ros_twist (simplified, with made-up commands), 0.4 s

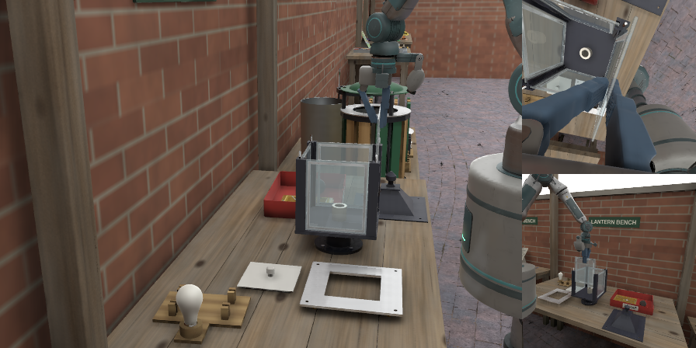R 410 -266 364, 1 1 -100, -99 -14 -1, 3. Base. Camera 169 1272 684, 34 -90 -29, -94 -35 -1

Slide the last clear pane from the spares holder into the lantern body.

twist: {linear: {x: 0.001, y: -0.001, z: -0.187}, angular: {x: -0.02, y: 0.00, z: 0.00}}
gripper: {position: 0.000}
cmd_vel: {linear: {x: 0.000, y: 0.000}, angular: {z: 0.000}}
